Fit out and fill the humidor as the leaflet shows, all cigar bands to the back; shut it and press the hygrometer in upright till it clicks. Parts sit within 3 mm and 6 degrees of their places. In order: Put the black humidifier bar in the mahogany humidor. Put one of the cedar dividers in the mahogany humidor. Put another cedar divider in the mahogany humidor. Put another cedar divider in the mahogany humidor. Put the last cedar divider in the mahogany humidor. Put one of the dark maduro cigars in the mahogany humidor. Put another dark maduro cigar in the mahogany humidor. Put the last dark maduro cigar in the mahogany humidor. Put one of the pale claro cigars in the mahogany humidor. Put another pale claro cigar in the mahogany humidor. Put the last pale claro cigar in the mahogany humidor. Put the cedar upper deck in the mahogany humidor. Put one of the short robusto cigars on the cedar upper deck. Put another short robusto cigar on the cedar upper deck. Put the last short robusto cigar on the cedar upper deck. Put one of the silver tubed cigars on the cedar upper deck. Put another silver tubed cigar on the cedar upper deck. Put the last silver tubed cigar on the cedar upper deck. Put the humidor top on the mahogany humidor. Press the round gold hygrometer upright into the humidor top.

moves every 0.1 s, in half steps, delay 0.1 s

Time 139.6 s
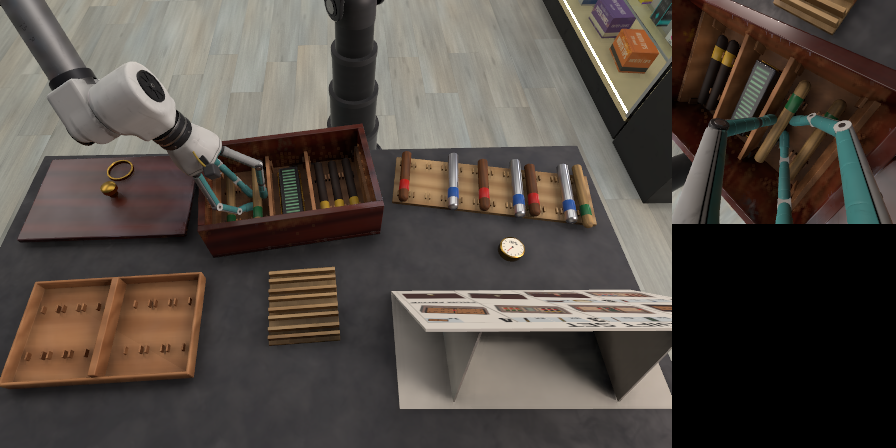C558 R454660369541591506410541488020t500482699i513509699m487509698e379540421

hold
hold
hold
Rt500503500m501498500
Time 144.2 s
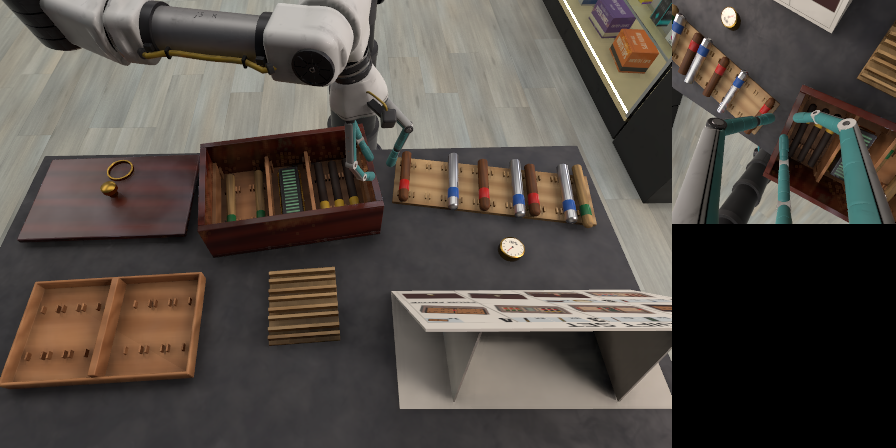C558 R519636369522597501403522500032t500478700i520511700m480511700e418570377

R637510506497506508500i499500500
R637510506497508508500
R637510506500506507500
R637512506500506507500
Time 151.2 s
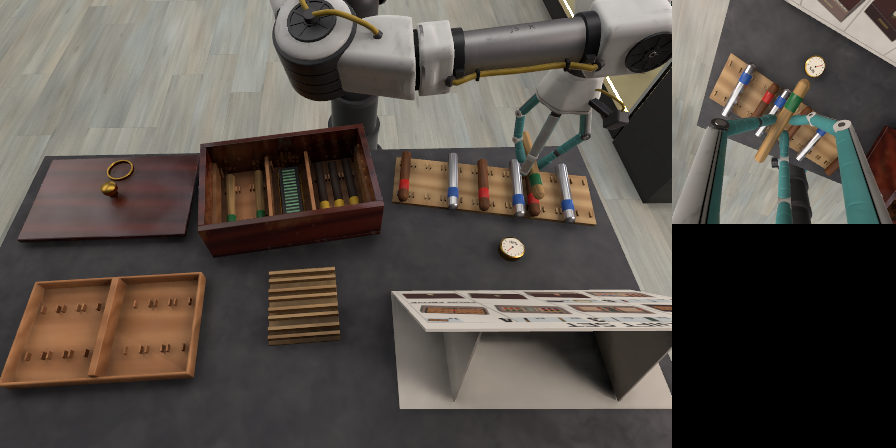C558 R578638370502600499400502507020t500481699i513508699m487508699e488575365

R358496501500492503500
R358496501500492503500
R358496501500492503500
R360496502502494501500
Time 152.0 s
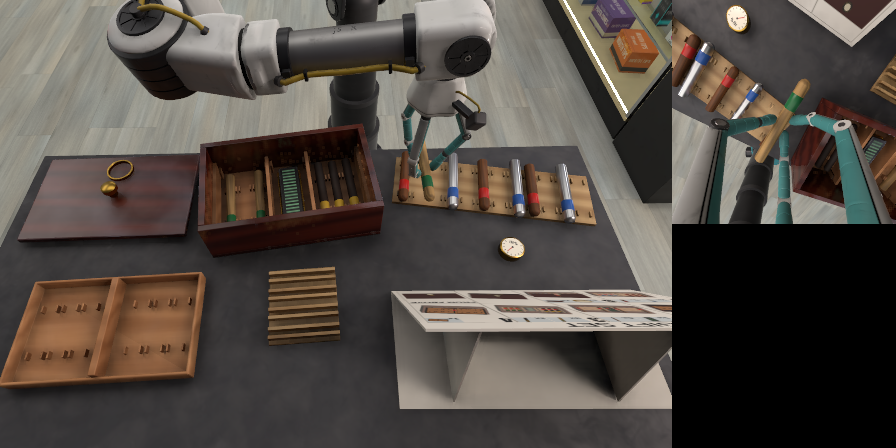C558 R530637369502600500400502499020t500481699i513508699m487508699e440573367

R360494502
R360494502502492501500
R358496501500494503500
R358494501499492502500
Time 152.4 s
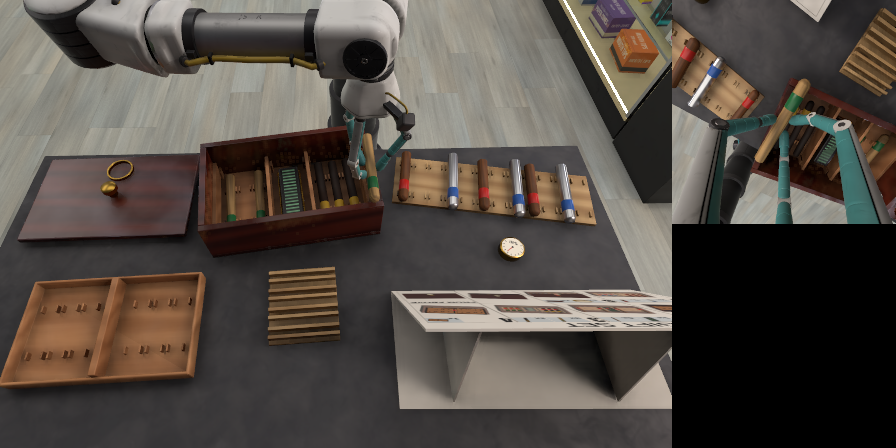C558 R503637369502600500400502495020t500481699i513508699m487508699e411565380

R359496499500494500500
R361494501500494500500
R359494499502494501500
R360494502502492501500
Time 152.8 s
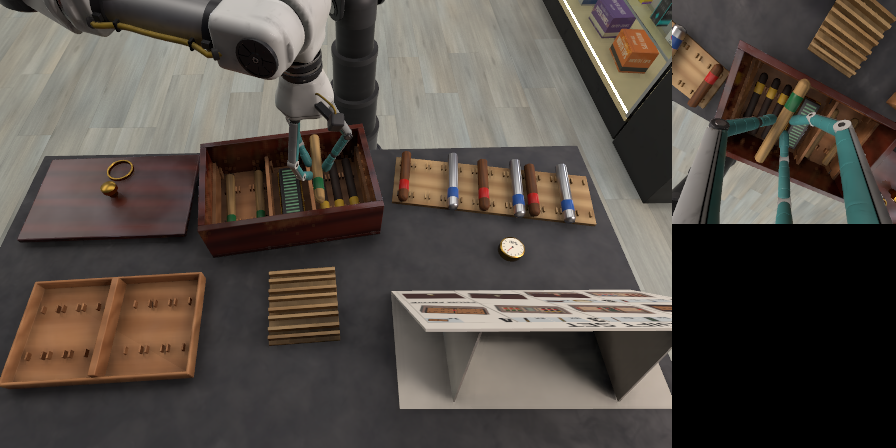C558 R482637368502600500400502491020t500481699i513508699m487508699e396556393

R361494501e425424621
R365496501500494500500e440430617
R390494501e458446595
R417496501500496500500
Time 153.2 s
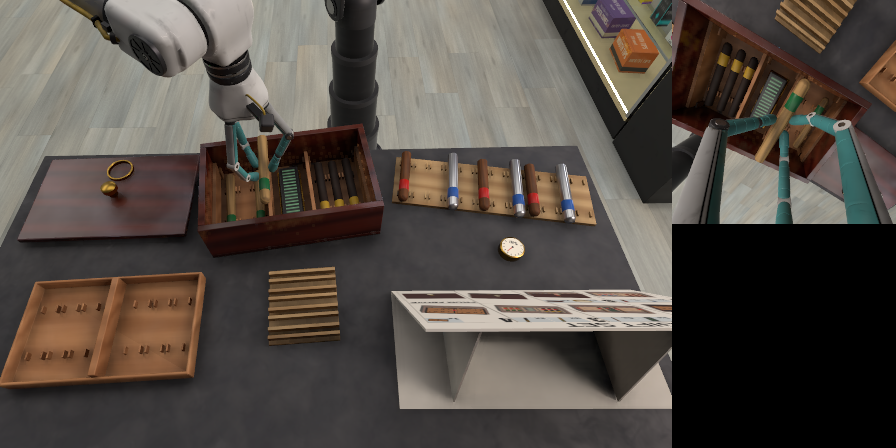C558 R456636368502600501401502487020t500481699i513508699m487508699e381541417

R453496501
hold
hold
hold
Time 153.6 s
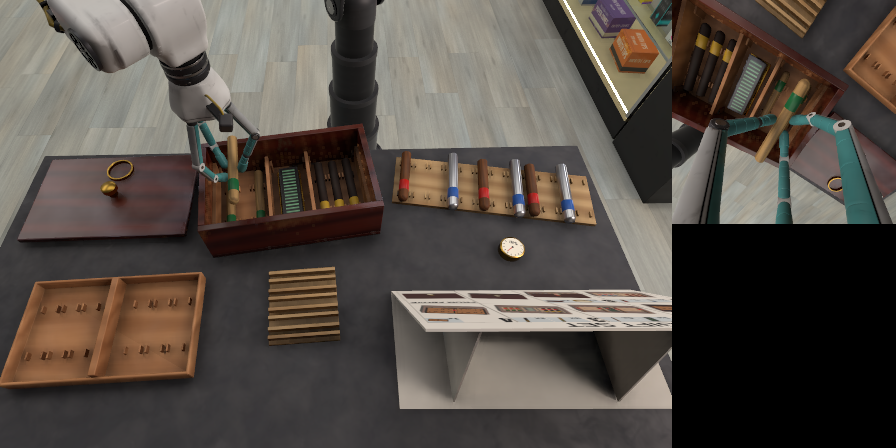C558 R447636368502600501401502486020t500481699i513508699m487508699e380538422

hold
hold
R503498502
R504498501
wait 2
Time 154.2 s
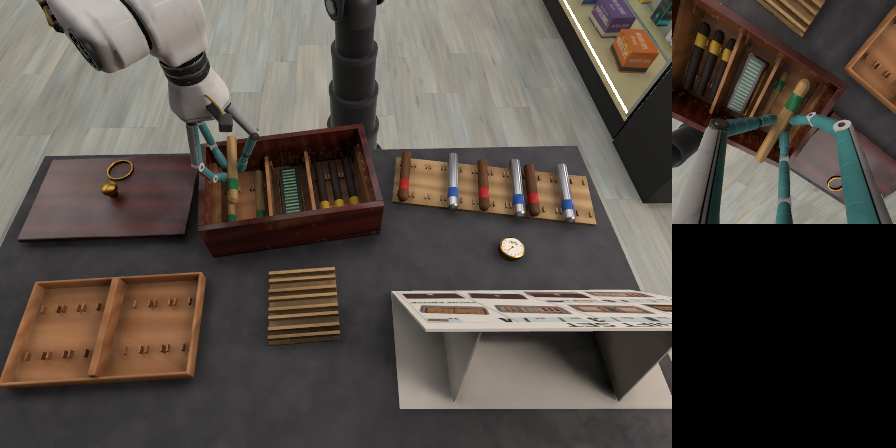C558 R447636368502600501401502486020t500481699i513508699m487508699e380538421

hold
hold
R502512504
R502530504
R502558504497500500500
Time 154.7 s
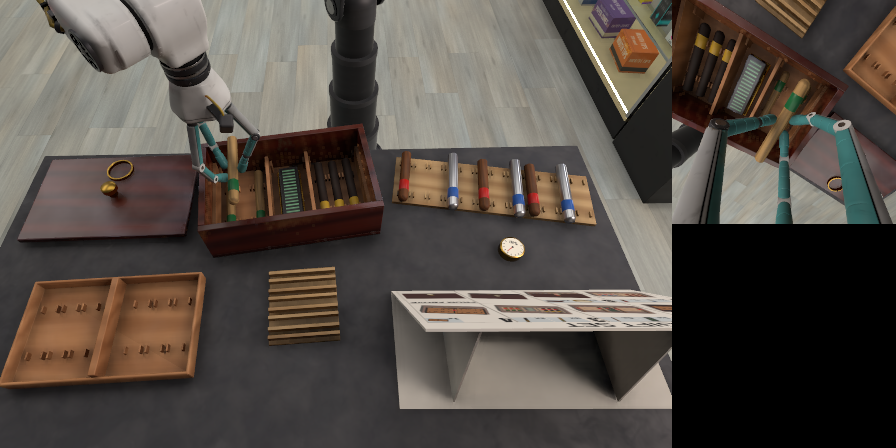C558 R448636368502600501401502486020t500481699i513508699m487508699e380539421

R502578501
R502586501
R502584501
R500568503
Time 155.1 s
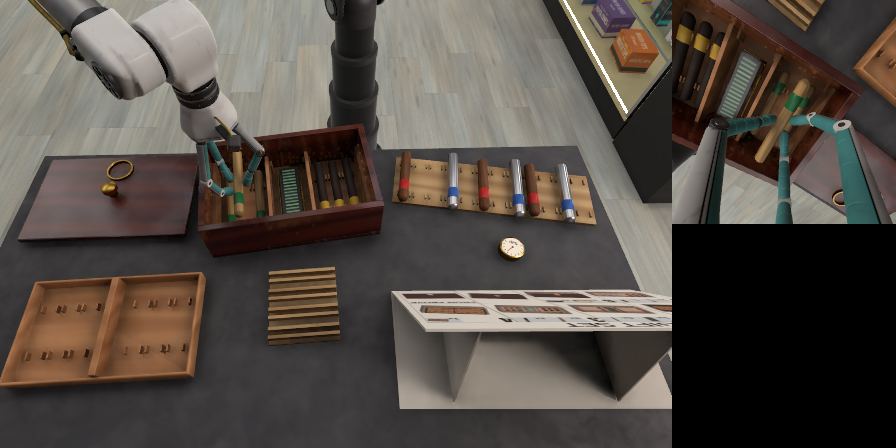C558 R448648368502600500401502486020t500481699i513508699m487508699e381540417

R502552504
R500536503
R502524504
hold
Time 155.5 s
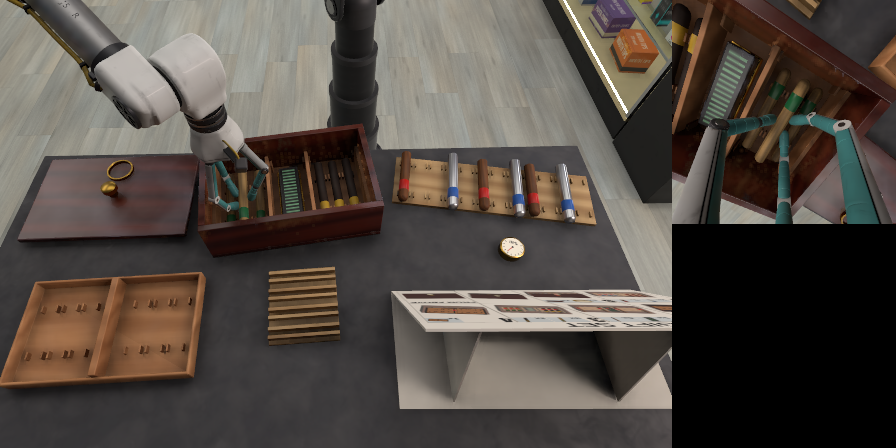C558 R448658368502600500401502486020t500481699i513508699m487508699e383543413

hold
hold
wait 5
R500498503t500503499i500499500m500499500
Rt500501500i500500501m500500501
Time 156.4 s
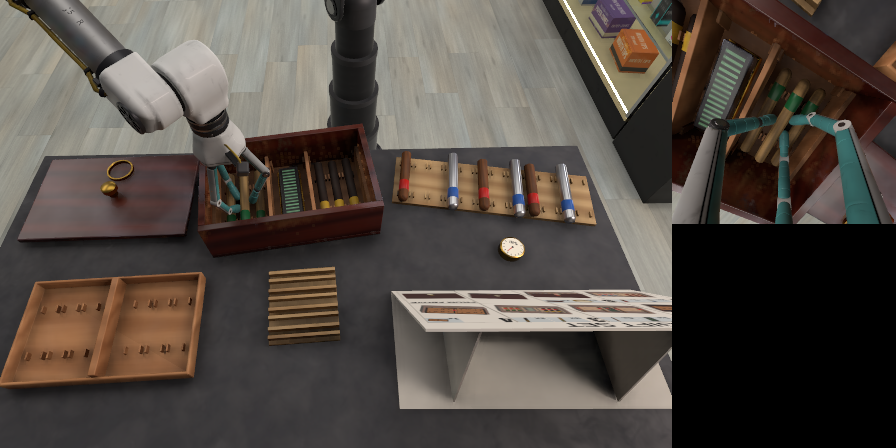C558 R448660368502600500401502486020t500481699i513508699m487508699e383544413

Rt500499500i501500500m499500500
Rt500498500i502501500m498500500
Rt500497500i503501500m497501500
Ri503501500m497501500
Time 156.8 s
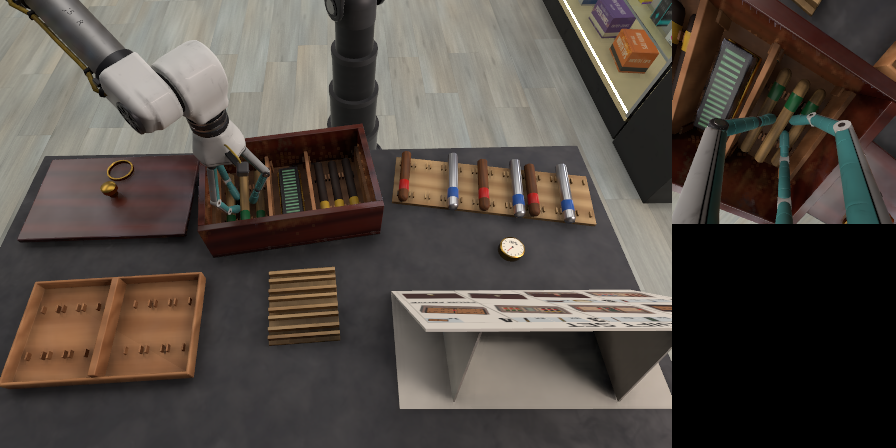C558 R448660368502600500401502486023t500479700i514509699m486509699e383544413

Ri503501500m498502500
Rm498501500
Ri501501500
Rm499501500
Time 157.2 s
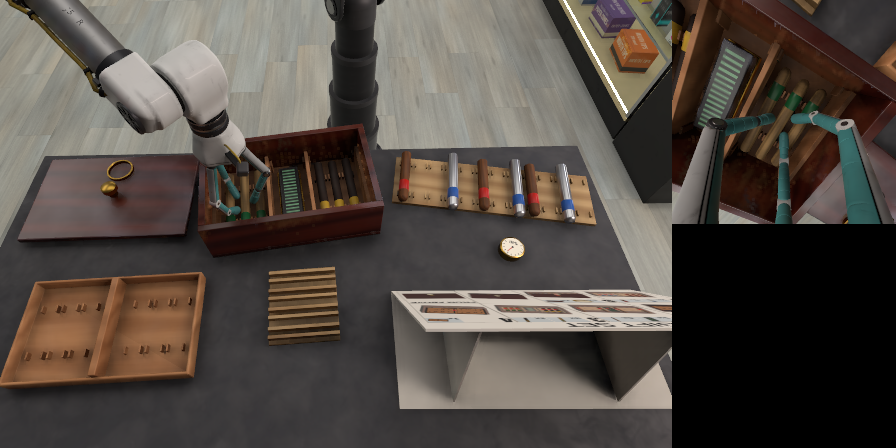C558 R448660368502600500401502486028t500478700i517510699m484509699e383544413

Rm499501500
hold
Rm499502500
hold
Rt500499500
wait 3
R500480503
R502458504t500498500
R509424504t500499500m499501500
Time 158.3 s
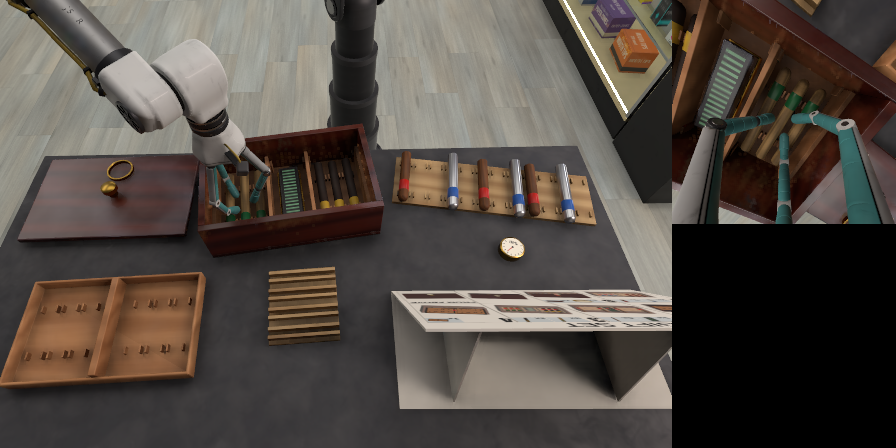C558 R447659368502600500401502486029t500477700i517510699m483511699e383543413

R523400506t500501500i501501500m499500500e489488526
R546394508499500502500
R567402512m499500501
R571424513500498503500i501500501
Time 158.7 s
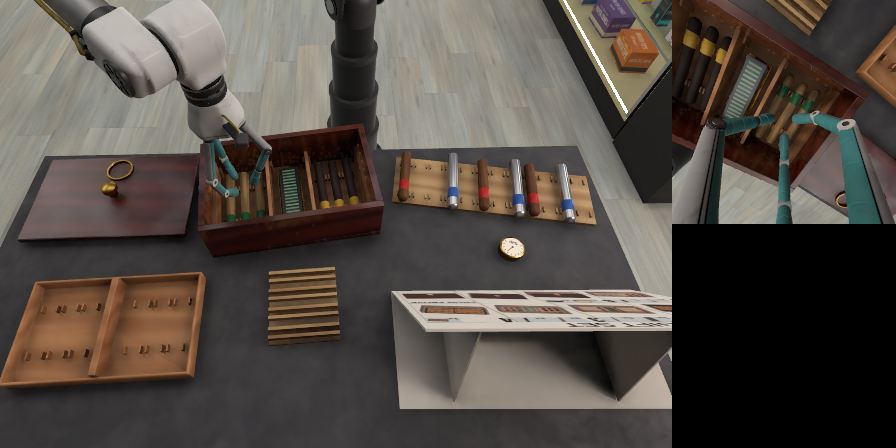C558 R453642369501600499401501486030t500478699i518511699m482511699e382542416

R559446510
R536468508500500503500i501500500
hold
hold
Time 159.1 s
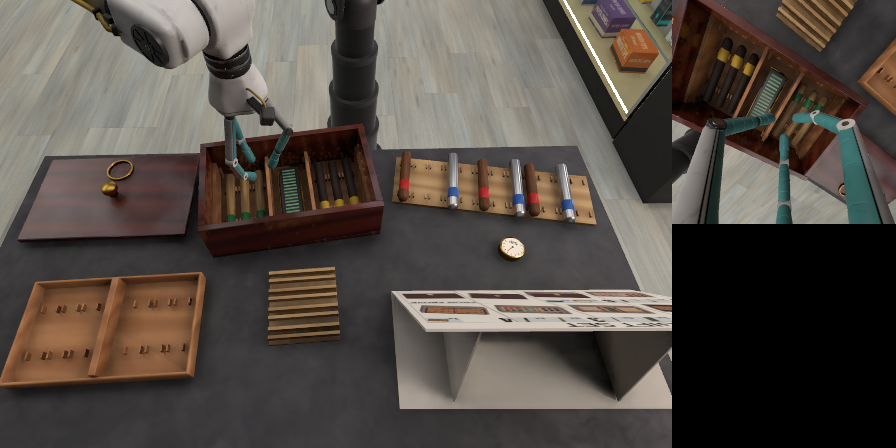C558 R461635370500600499401500485031t500478699i519511699m481511700e384545411

hold
hold
R500482500
R493468493t500499500m499500500
R468466468500502500500
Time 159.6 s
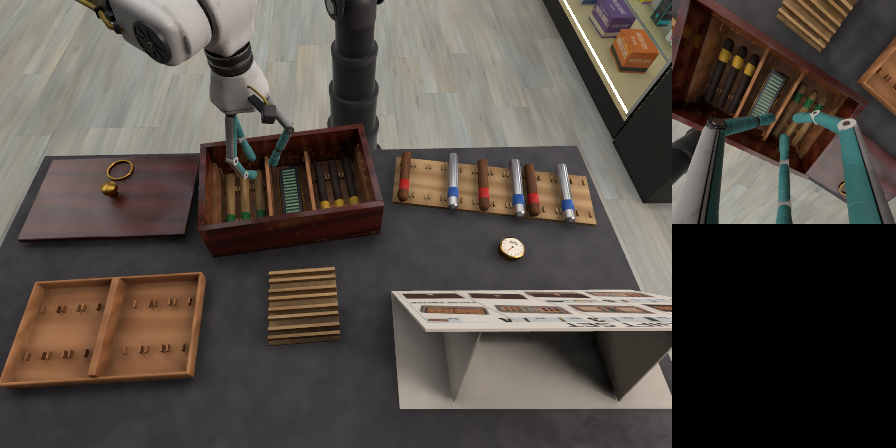C558 R461634370500600499401500485031t500478699i519511699m481511700e384545411

R440480443500504500500
R416498422
R405510412500504500500i501501500
R403516408500504500500
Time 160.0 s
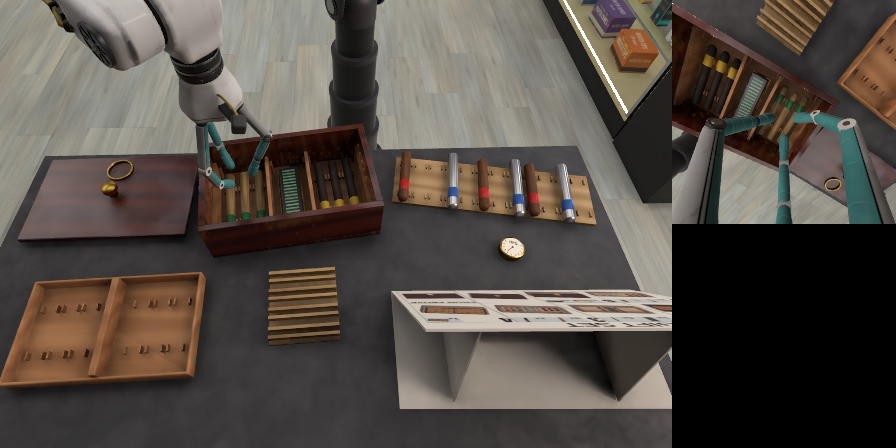C558 R451631360500600500401500487032t500477700i519511699m480511700e382542414

R404518407500504500500e501506498
R404520407500504500500e503512492
R406518408t500499500m499500500e505516486
R405518409497504500500e510520475
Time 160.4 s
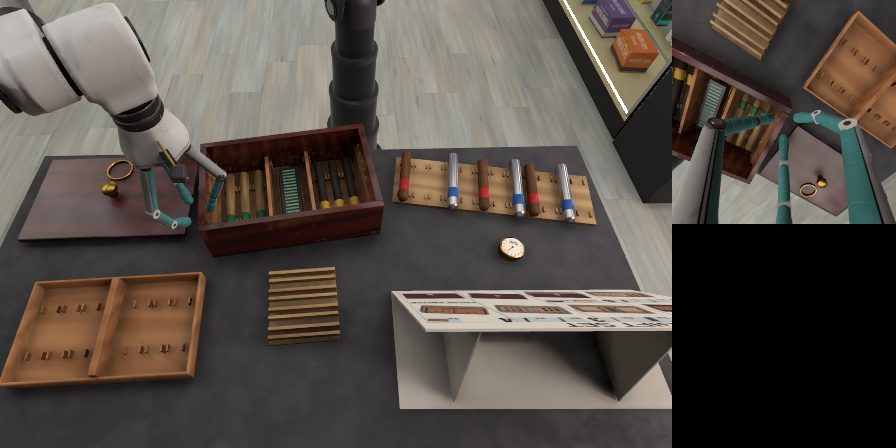C558 R435635344501600501401501489033t500477700i520512699m480511700e382543414

R405518409497504500500
R405520409
R405520409499504502500
R406518408499504502500
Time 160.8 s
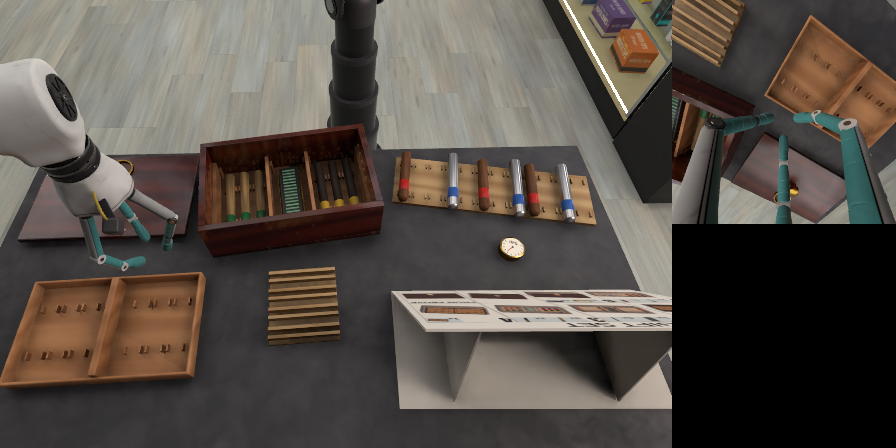C558 R418638328501600501400501491034t500476700i520512699m480511700e384546410

R405520409i501500500m499501500
R409528414499504502500
R417538423499504502500
R443546448
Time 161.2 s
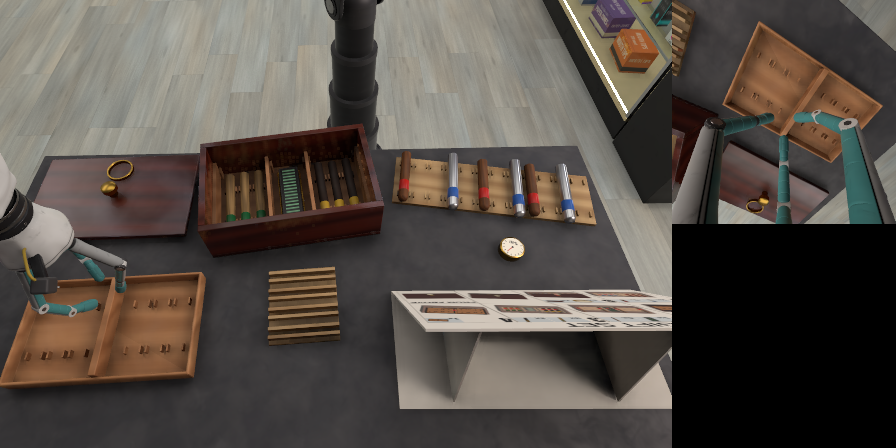C558 R401644311501600502400501494036t500476700i521512699m479512700e392553398

R472546473496502502500
R493532495
hold
hold
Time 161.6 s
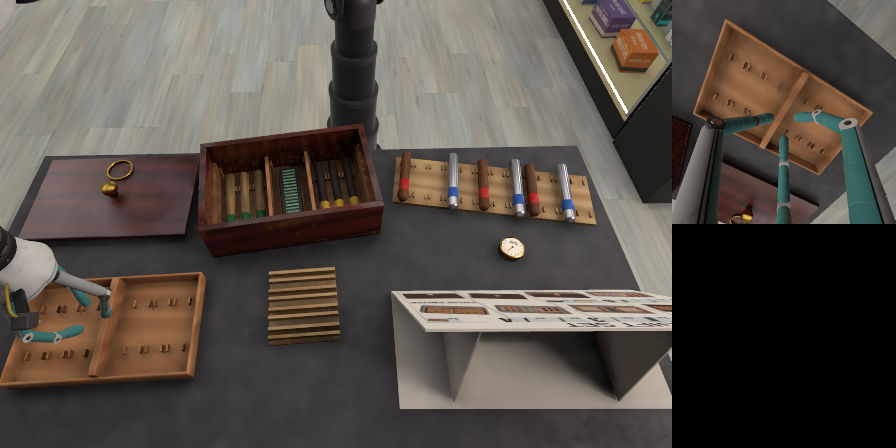C558 R397650307501600501400501495036t500476700i521512699m479512700e394556395

R502498504
hold
hold
R502502501
R503510500
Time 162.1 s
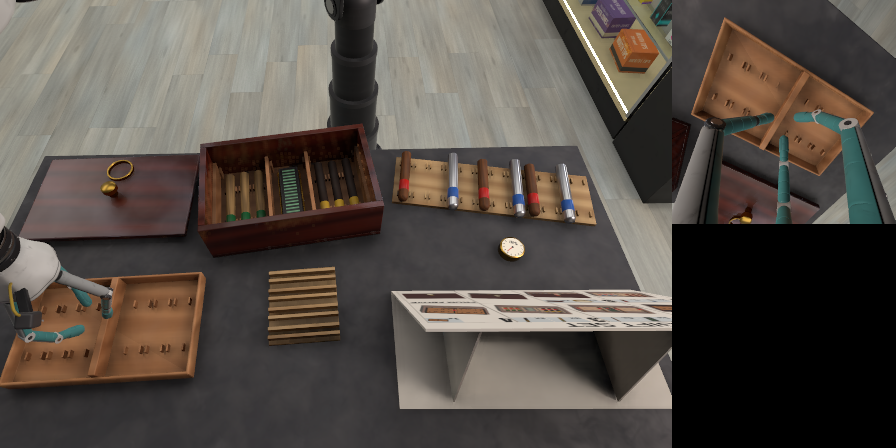C558 R397651307500600500400500495036t500476700i521512699m479512700e394556395

R504524498
R504534498
R503538500500502503500
R502536501
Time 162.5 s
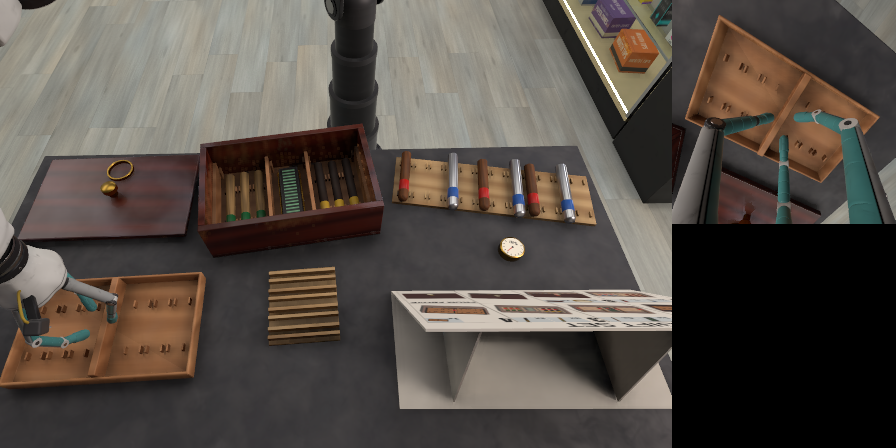C558 R397655306500600500400500495036t500476700i521512699m479512700e396558394

R502528504
R502518504500500500500
hold
R500500503
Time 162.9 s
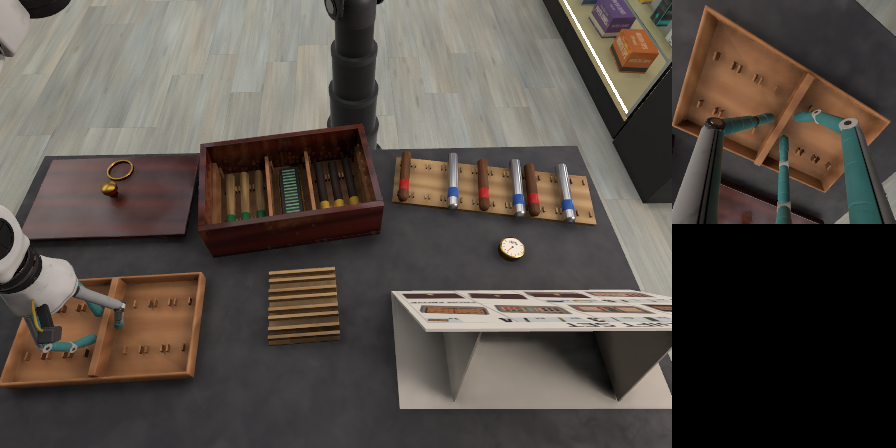C558 R397660306499600501400500496036t500476700i521512699m479512700e397560392

hold
Rt500503500i498499500m503498500
Rt500505500i496498500m505497500
Rt500505500
Rt500505500i496498500m505497500
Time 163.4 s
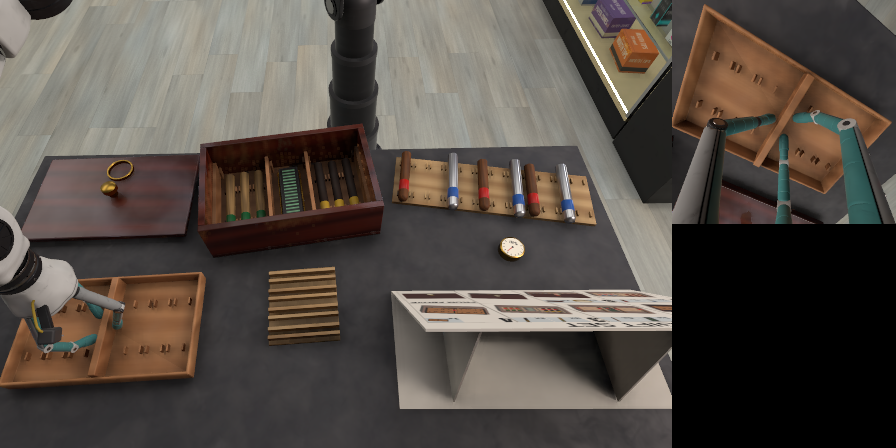C558 R397661306500600501400500496029t500480700i519511699m482510700e397560392

Rt500505500i496498500m505497500
Rt500505500i496498500m505497500
Rt500500499i496498500m505497500
Rt500499500i496498501m505497500
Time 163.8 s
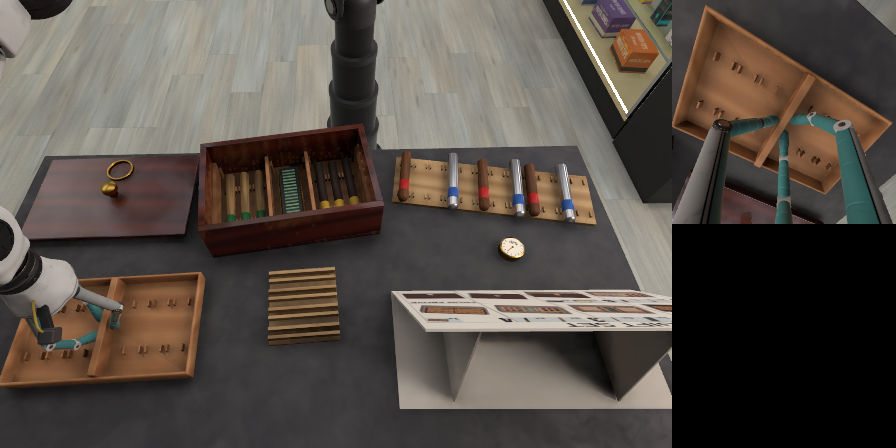C558 R397660306500600501400500496018t500485700i514508699m487508700e397560392

Ri496498500m505496499
Ri496497500m506496499
Ri495497500
Rm505496500
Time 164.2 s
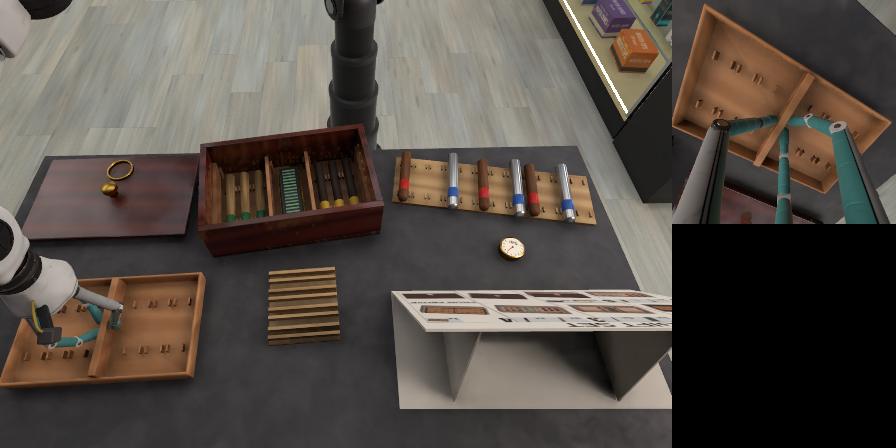C558 R397660306500600501400500496012t500482700i509506700m492505700e397560392

Ri499499500m505496500
Rt500508497i493495496m507495496
Rt500515495i486491493m514490492
Rt500520493i478487489m521486488
Ri480488490
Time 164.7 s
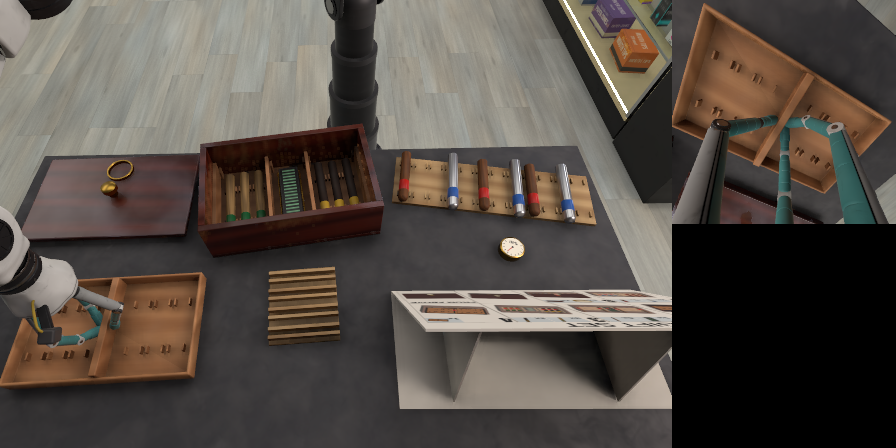C558 R397661306500600501400500496007t500484699i506504699m496504699e397560392

Ri480487490
Rm519487490
R501492506
hold
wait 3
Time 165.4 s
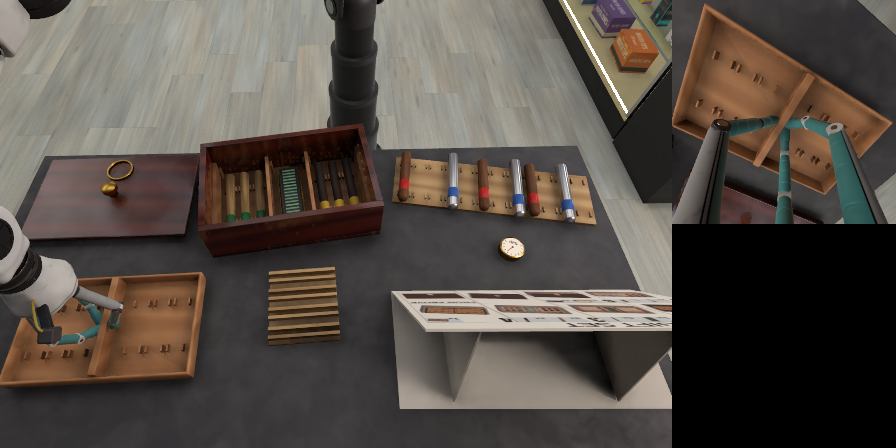C558 R397660306500600501400500496005t500484699i505504698m497504699e397560392

R502478504
R502456504
R502420504
R502390504498498499500
R504370505
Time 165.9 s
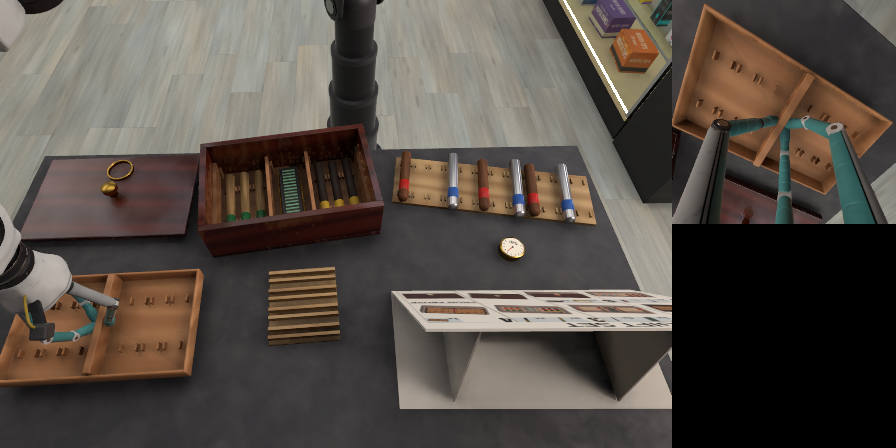C558 R397655306500600500400500496005t500484699i505504698m496504699e396558394

R506364512500496500500m520487489
R524374529
R545392551502496501500
R567426576500496500500
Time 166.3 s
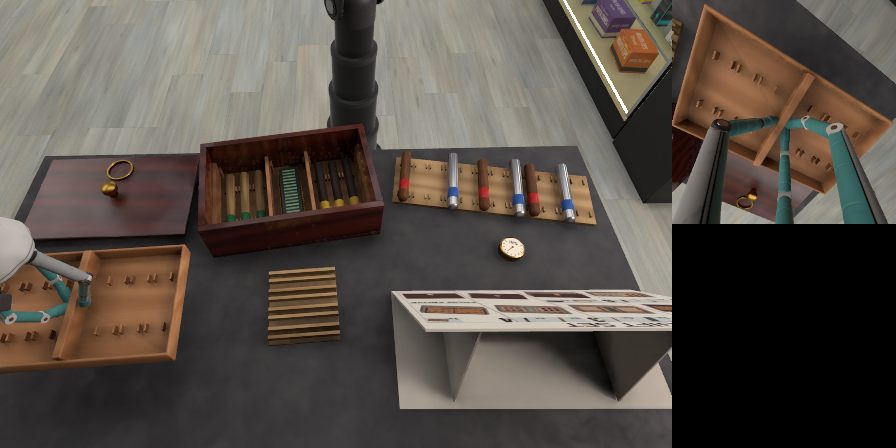C558 R399632308500600500400500494005t500484699i505504698m497504699e391551399

R582458592500496500500
R590488602501496498500e466476556
R594500602e472482551
R594506602501498498500e475488546
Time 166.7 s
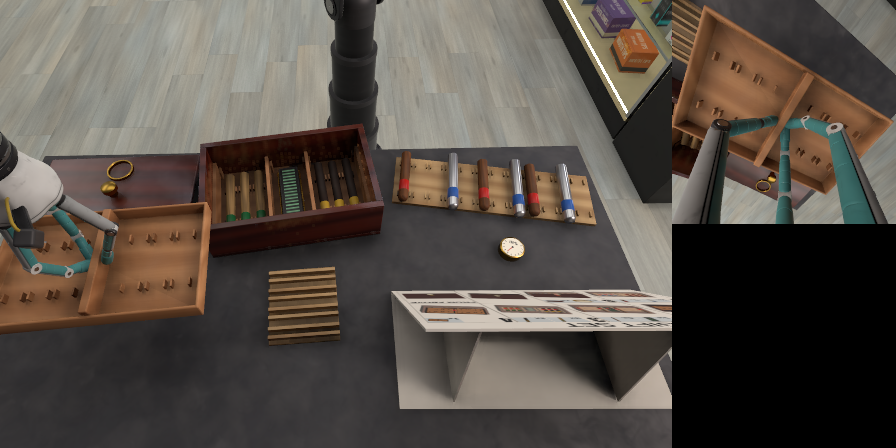C558 R410625320499600499400499491005t500484699i505504698m497504699e386547407

R594506602501498498500
R593506604501496498500
R595508605
R593506604
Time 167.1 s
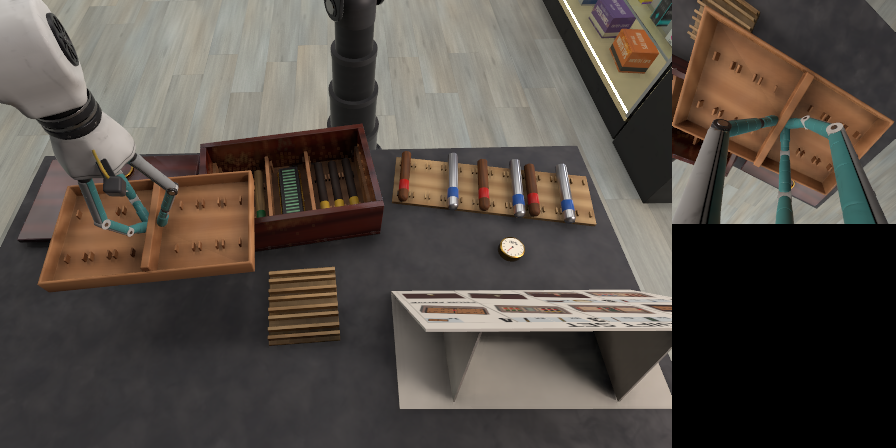C558 R428627339499600499401499490005t500484699i505504698m497504699e381543416

R594506602501496498500
R593506604
R593506604501496498500
R593506601e500508497
